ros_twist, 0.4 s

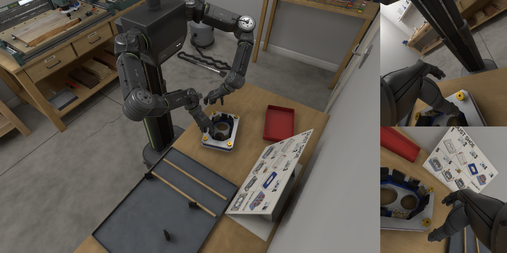R 428 -148 972, 0 0 -100, 99 -11 0, 72, tips 13 -4 104, 20 79 105, 5 83 105, -8 33 56, -18 33 50. L 363 34 972, -1 0 -100, 87 49 -1, 72, tips 13 4 104, 20 -79 105, 5 -83 105, -8 -33 56, -18 -33 50. Base. Camera 823 -736 1873, -41 48 -78, 80 59 -5

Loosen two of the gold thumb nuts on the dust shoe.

right_twist: {linear: {x: 0.000, y: 0.000, z: -0.073}, angular: {x: 0.00, y: 0.00, z: 0.00}}
right_gripper: {position: 0.037}
right_thumb: {thumb_x: 0.000, thumb_y: 0.038, thumb_z: 0.000}
right_index: {index_x: 0.000, index_y: -0.028, index_z: 0.000}
right_middle: {middle_x: 0.000, middle_y: -0.037, middle_z: 0.000}
right_ring: {ring_x: 0.000, ring_y: 0.000, ring_z: 0.000}
right_little: {little_x: 0.000, little_y: 0.000, little_z: 0.000}
left_twist: {linear: {x: 0.000, y: -0.001, z: -0.074}, angular: {x: 0.00, y: 0.00, z: 0.00}}
left_gripper: {position: 0.037}
left_thumb: {thumb_x: 0.000, thumb_y: -0.038, thumb_z: 0.000}
left_index: {index_x: 0.000, index_y: 0.028, index_z: 0.000}
left_middle: {middle_x: 0.000, middle_y: 0.037, middle_z: 0.000}
left_ring: {ring_x: 0.000, ring_y: 0.000, ring_z: 0.000}
left_little: {little_x: 0.000, little_y: 0.000, little_z: 0.000}
cmd_vel: {linear: {x: 0.000, y: 0.000}, angular: {z: 0.000}}
